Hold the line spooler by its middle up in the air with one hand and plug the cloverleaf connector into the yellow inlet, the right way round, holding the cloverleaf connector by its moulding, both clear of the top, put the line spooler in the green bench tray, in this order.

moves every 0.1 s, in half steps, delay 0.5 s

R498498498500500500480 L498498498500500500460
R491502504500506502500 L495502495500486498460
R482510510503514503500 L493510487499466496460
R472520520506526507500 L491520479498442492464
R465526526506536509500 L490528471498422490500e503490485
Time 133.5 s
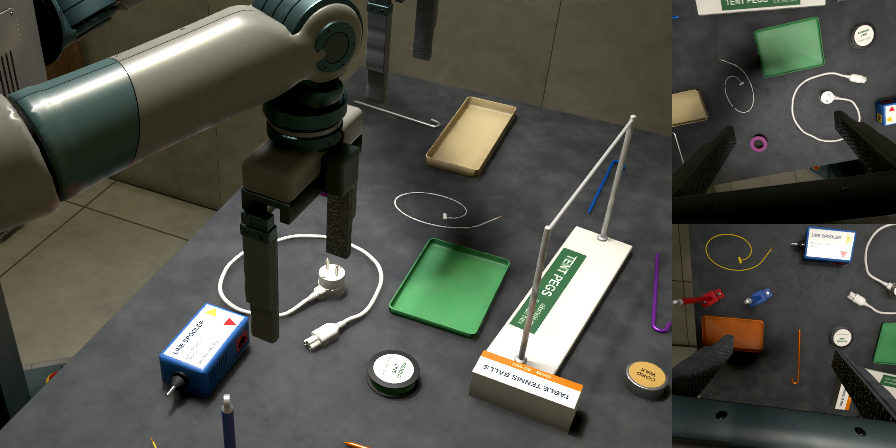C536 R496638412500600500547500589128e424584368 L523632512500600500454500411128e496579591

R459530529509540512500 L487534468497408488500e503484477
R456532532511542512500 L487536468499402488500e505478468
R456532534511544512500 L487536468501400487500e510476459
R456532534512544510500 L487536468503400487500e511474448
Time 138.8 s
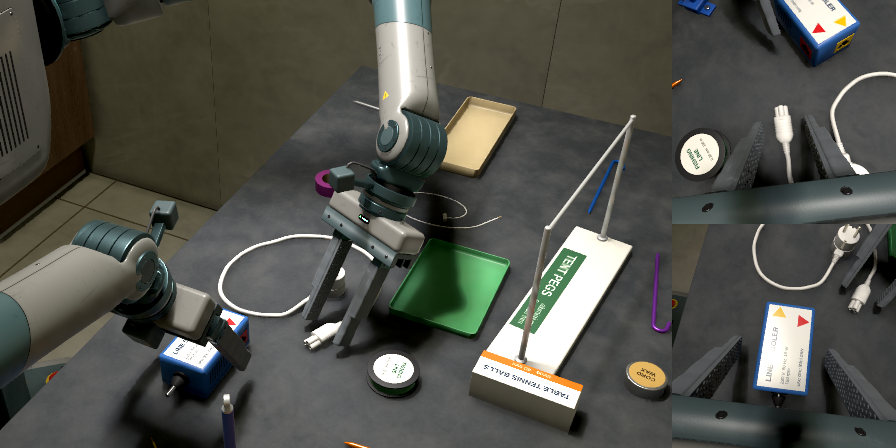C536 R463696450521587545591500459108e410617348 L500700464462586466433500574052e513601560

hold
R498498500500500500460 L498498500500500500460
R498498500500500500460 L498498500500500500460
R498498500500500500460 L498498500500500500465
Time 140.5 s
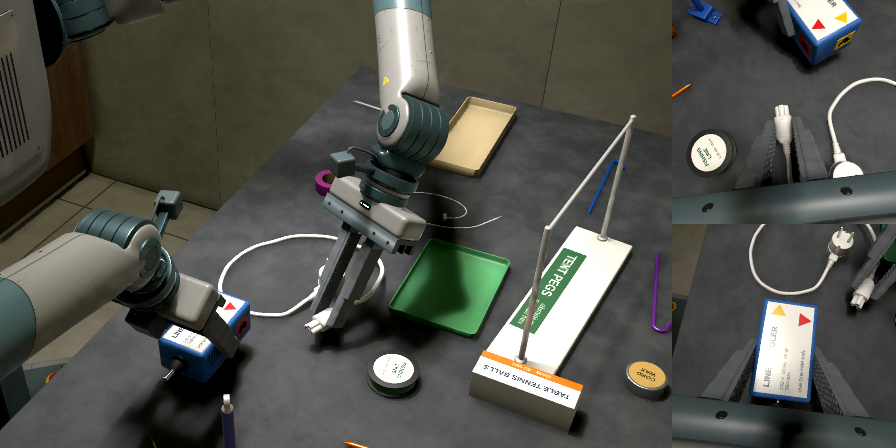C536 R466685452524587543588500453065e411608350 L502689465463586466433500574022e511595564

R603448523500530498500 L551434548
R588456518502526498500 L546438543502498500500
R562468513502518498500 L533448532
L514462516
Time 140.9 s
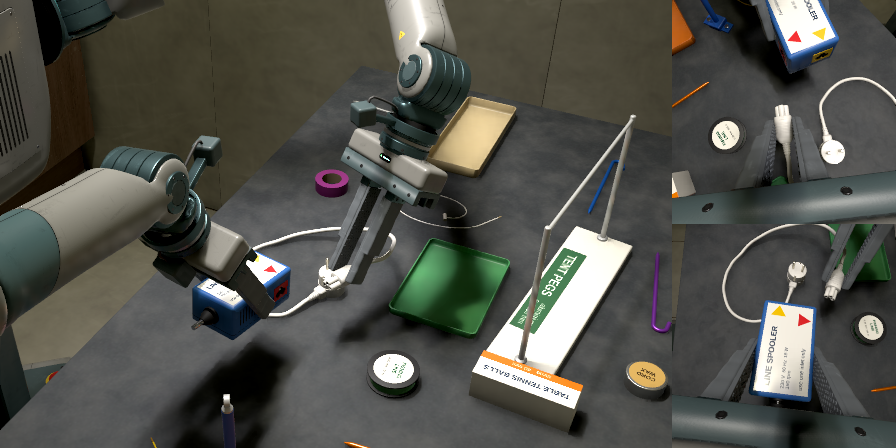C536 R483673455530587539579501438065e419600357 L510676472463586466433500574022e508591572

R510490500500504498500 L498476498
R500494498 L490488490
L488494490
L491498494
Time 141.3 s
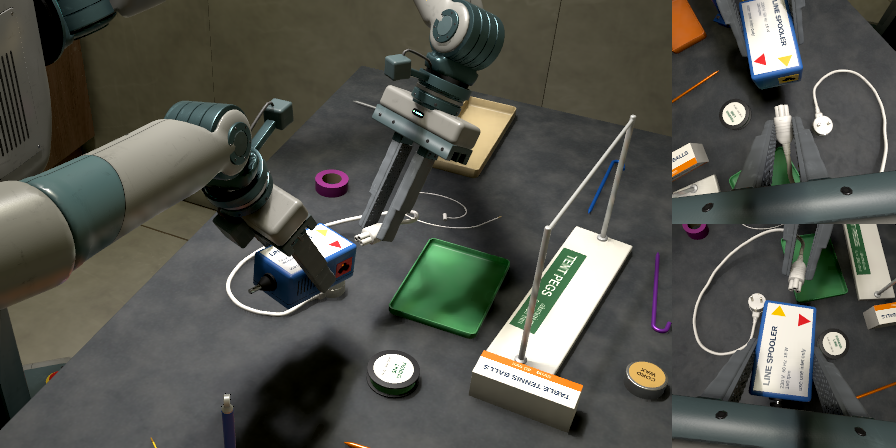C536 R498667458536587534569500427065e428595366 L518667479463586466433500574022e506589577

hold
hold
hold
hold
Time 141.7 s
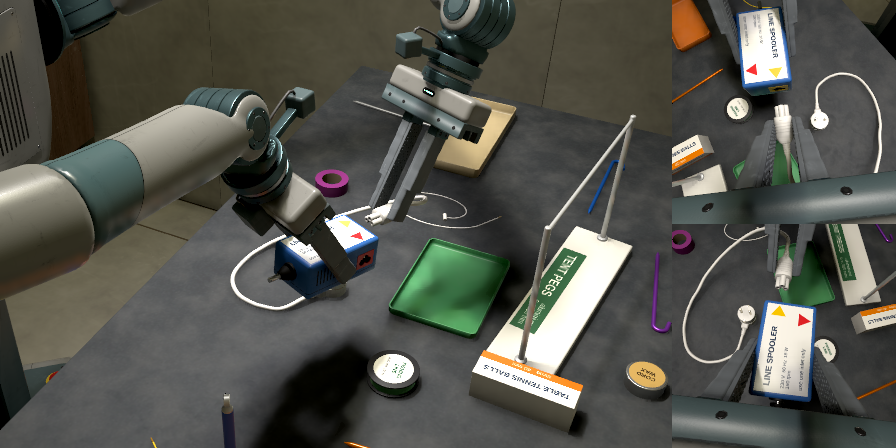C536 R501665459537587533567500426065e428595367 L518663479463586466432500574022e506587577

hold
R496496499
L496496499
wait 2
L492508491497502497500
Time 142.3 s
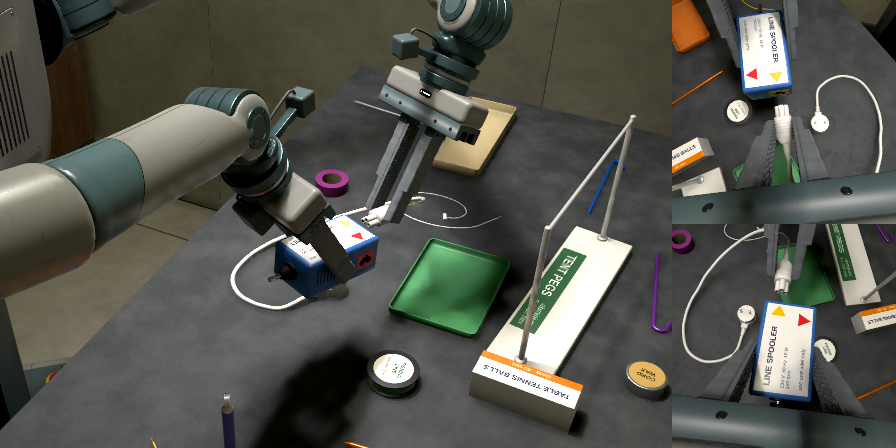C536 R501665459537587533567500426065e428595367 L518663479463586466432500574022e506587577

L489518486497502495500
L484518483497502495500
L483508485
L483498487e501492487
L485494489
L490496490
L491498494
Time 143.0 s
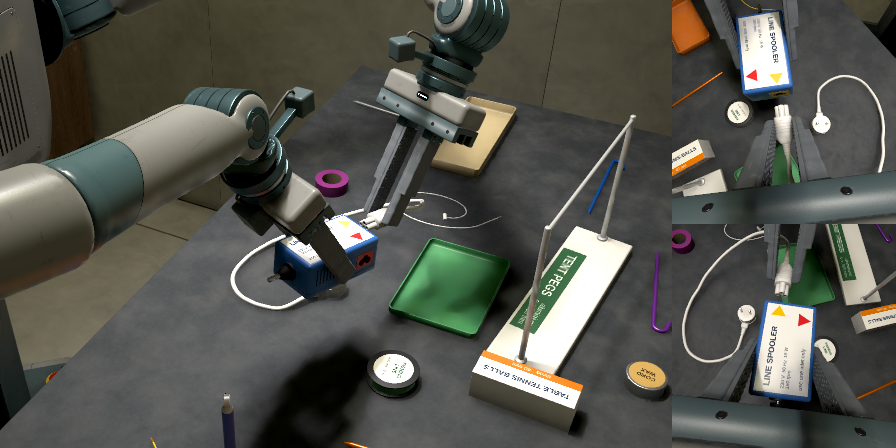C536 R501665459537587533567500426065e428595367 L517665477464587465433502574022e506588576

R498496498 L493498495
L491498496
L491498494
L491498494
